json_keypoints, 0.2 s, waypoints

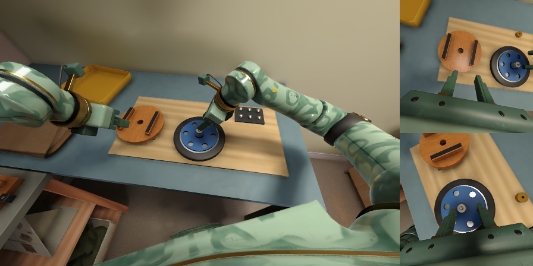R 475 -106 103, 26 39 -88, 83 -56 0, 48. L 471 153 175, 44 -21 -87, -43 -90 0, 39. Camera 162 -16 500, 55 -13 -82, -23 -97 0
{"right": {"points": [443.8, -152.0, 208.7, 447.0, -86.7, 102.5, 503.5, -124.9, 102.7]}, "left": {"points": [418.5, 178.1, 279.7, 458.7, 126.3, 175.0, 483.8, 179.7, 174.9]}}

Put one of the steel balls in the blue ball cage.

{"right": {"points": [456.2, -196.6, 209.0, 468.1, -136.8, 103.0, 507.4, -163.0, 103.1]}, "left": {"points": [418.4, 177.6, 279.9, 458.6, 125.8, 175.1, 483.7, 179.2, 175.0]}}
